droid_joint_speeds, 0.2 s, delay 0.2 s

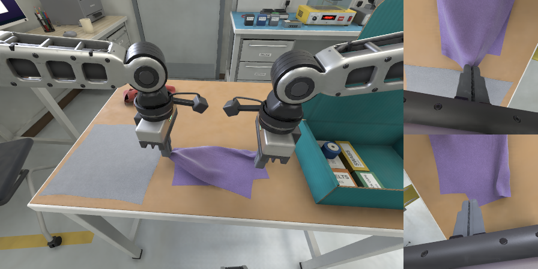R joints 112 44 -115 125 99 -74 -2, 344 -150 63, -1 0 -100, 98 -19 -1, 1. L joints 101 28 -102 110 96 -80 -21, 388 69 64, 0 0 -100, -98 18 -1, 2. Torso joints 318. Base. Head -3 46. Camera 121 -4 392, 70 -3 -72, -5 -100 0

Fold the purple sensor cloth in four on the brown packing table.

[0.00, 0.00, 0.01, -0.01, 0.01, -0.01, -0.01, 0.95, 0.01, 0.00, 0.01, 0.00, 0.01, -0.01, -0.01, 0.96, 0.000, 0.000, 0.000, 0.00, 0.00, 0.00]
